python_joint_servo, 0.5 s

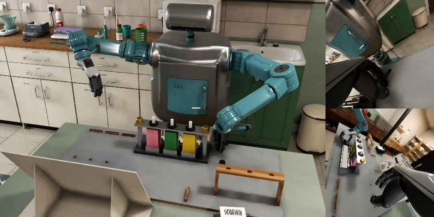R joints 145 77 -113 108 115 -71 -13, 463 -328 253, -1 1 -100, 72 70 0, 32, tips 15 23 124, 24 70 125, 6 70 125. L joints 111 39 -118 95 133 -79 -114, 411 190 32, 0 0 -100, 92 40 0, 38, tips 15 -21 124, 23 -73 125, 6 -73 125. Torso joints 243. Base. Camera 1622 247 834, -86 -21 -46, -24 97 0
right.servo_j([2.532, 1.340, -1.964, 1.885, 1.999, -1.238, -0.221])
right.gripper.move(0.032)
right.move_thumb(0.015, 0.023, 0.124)
right.move_index(0.024, 0.070, 0.125)
right.move_middle(0.006, 0.070, 0.125)
left.servo_j([1.931, 0.675, -2.067, 1.663, 2.321, -1.384, -1.987])
left.gripper.move(0.038)
left.move_thumb(0.015, -0.021, 0.124)
left.move_index(0.023, -0.073, 0.125)
left.move_middle(0.006, -0.073, 0.125)
torso.move(0.243)
base.move(0.000, 0.000, 0.000)

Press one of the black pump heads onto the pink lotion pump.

left.servo_j([1.924, 0.675, -2.067, 1.658, 2.319, -1.378, -1.984])
left.gripper.move(0.016)
left.move_thumb(0.015, -0.032, 0.124)
left.move_index(0.023, -0.061, 0.125)
left.move_middle(0.006, -0.061, 0.125)
